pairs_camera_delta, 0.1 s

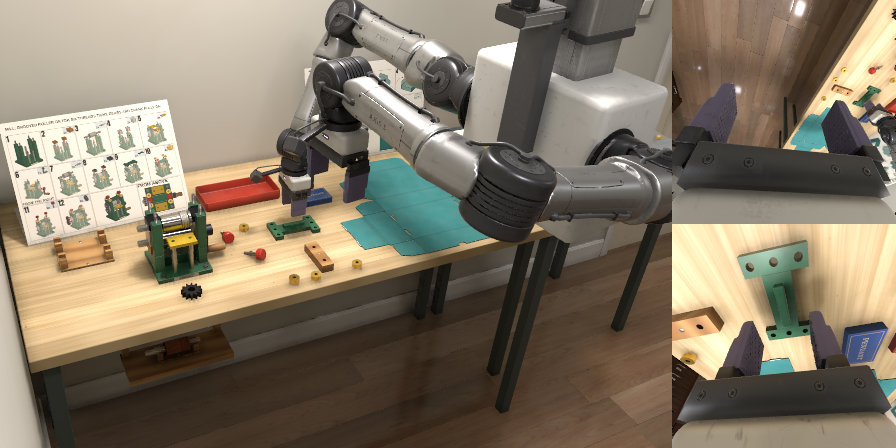R -110 -49 1853, -6 83 55, -42 -52 74, 52. L -1 -74 1189, -7 84 54, -57 -48 67, 94. Base. Camera 1043, 7 -84 -54

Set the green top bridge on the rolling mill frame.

R: position x=+0 y=+5 z=+3 rotation rx=+0.0 ry=+0.1 rz=+0.1 | L: position x=+0 y=+0 z=+0 | base forward=+0 left=+0 turn_left=+0.0
